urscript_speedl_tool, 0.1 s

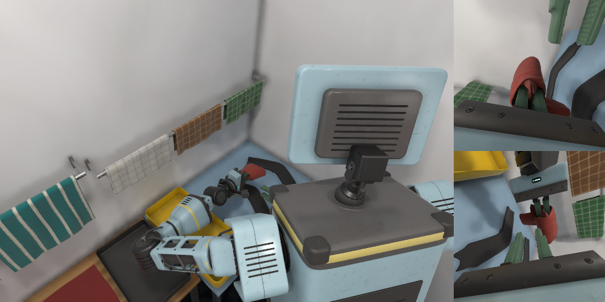R 171 911 704, -60 29 75, -7 -95 31, 24. L 123 897 790, 71 14 69, -3 99 -16, 6. Base. Camera 1099, 2 70 72, 100 -2 0

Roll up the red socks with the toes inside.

speedl(in_tool([0.000, 0.000, 0.000, 0.00, 0.00, 0.00]), a=5) # right
rq_move(199) # right
speedl(in_tool([0.000, 0.000, 0.000, 0.00, 0.00, 0.00]), a=5) # left
rq_move(246) # left
set_base([0.000, 0.000, 0.00])
